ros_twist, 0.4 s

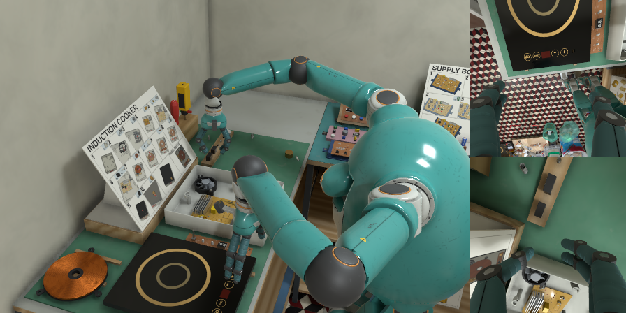R 585 -274 102, 1 1 -100, -94 -35 -1, 41, tips 0 -30 145, 12 29 147, -12 29 147. L 346 289 198, 0 -1 -100, -26 -96 1, 126, tips 0 75 145, 12 -74 147, -12 -74 147. Base. Camera 205 1040 976, 19 -81 -55, -97 -23 1

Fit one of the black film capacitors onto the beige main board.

right_twist: {linear: {x: 0.067, y: -0.083, z: -0.047}, angular: {x: -0.01, y: 0.02, z: -0.97}}
right_gripper: {position: 0.042}
right_thumb: {thumb_x: 0.000, thumb_y: 0.000, thumb_z: 0.000}
right_index: {index_x: 0.000, index_y: 0.000, index_z: 0.000}
right_middle: {middle_x: 0.000, middle_y: 0.000, middle_z: 0.000}
left_twist: {linear: {x: 0.000, y: 0.000, z: 0.000}, angular: {x: 0.00, y: 0.00, z: 0.00}}
left_gripper: {position: 0.126}
left_thumb: {thumb_x: 0.000, thumb_y: 0.000, thumb_z: 0.000}
left_index: {index_x: 0.000, index_y: 0.000, index_z: 0.000}
left_middle: {middle_x: 0.000, middle_y: 0.000, middle_z: 0.000}
cmd_vel: {linear: {x: 0.000, y: 0.000}, angular: {z: 0.000}}
